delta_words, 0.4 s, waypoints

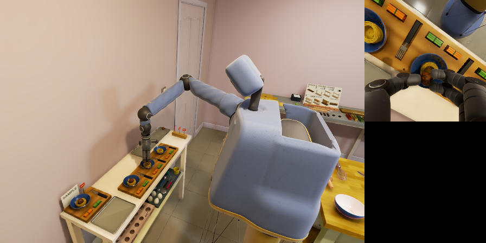R -213 911 1159, 1 100 1, 13 0 -99, 17, tips 0 -20 158, 15 20 159, -15 20 160. Base. Camera 994, 2 46 89, 100 -5 0

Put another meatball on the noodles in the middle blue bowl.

R right 2 down 12 near 8 tipnear 1 close 14t500502499i500498499m500498499 B500500500
